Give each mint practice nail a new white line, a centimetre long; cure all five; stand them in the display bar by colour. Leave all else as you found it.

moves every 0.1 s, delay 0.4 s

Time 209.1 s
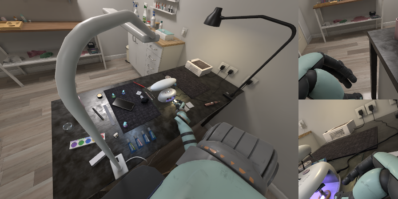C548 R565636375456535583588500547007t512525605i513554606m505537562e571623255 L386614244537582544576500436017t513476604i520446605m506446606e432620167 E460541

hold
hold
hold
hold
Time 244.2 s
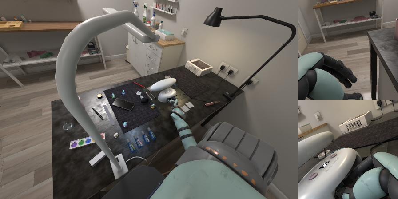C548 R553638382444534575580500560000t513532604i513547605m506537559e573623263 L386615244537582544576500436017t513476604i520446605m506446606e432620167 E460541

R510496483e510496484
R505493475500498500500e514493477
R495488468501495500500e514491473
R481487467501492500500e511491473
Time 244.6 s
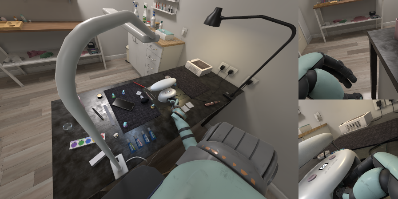C548 R554637381444534575580500560000t513532604i513547605m506537559e574623262 L386615244537582544576500436017t513476604i520446605m506446606e432620167 E460541

R469490468500490500500e507492477
R464493468500489501500
R463497468500488501500
R462500467500488500500
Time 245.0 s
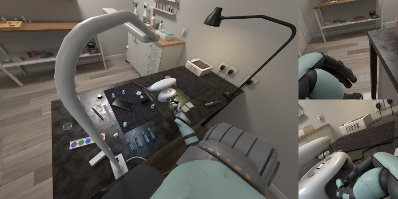C548 R554634369441534573578499563000t513532604i513547605m506537559e579620252 L386614244537582544576500436017t513476604i520446605m506446606e431620167 E460541

R463502468500488500500
R468505472500490500500
R474508478500491501500e499497490
R483510486500494501500e500499496
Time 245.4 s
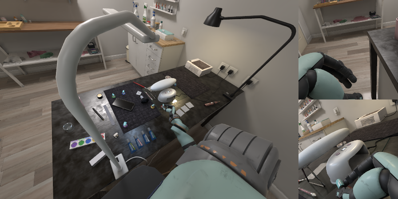C548 R538632355430535563567500575000t512532604i513547605m506537559e580617243 L386615244537582544577500436017t513476604i520446605m506446606e432620168 E460541

R491511493500497500500
R496509498
R499506500t501504499m500500499
R500503500
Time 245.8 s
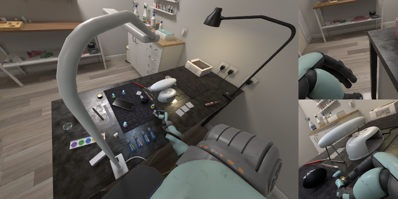C548 R525635344422534553556500583000t512532604i513547605m506537559e578616236 L386615244537582544576500436017t513476604i520446605m506446606e432620168 E460541

hold
hold
hold
Rt500502500i500498500
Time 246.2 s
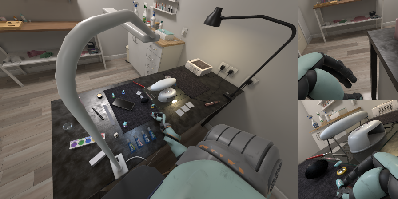C548 R523639343421534551555500584000t513532604i513547605m506537558e576616235 L386614244537582544576500436017t513476604i520446605m506446606e431620167 E460541

Rt499500500i500499500
Rt500499500i500501500
Rt500498500i500502500
Rt501498500i500503500
Rt500497500
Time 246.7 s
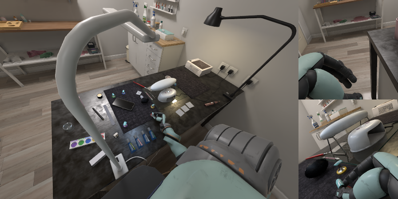C548 R523639343421534551555500584000t513531605i513548606m506537558e576616235 L386614244537582544576500436017t513476604i520446605m506446606e432620167 E460541

Rt500494500i499506500m500500502
Rm500499503
Rt500496500
Rm500500502
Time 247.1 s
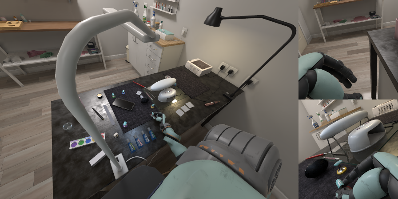C548 R523639343421534551555500584002t513529605i513550606m506537558e576616235 L386614244537582544576500436017t513476604i520446605m506446606e432620167 E460541

hold
hold
hold
hold
R504498497
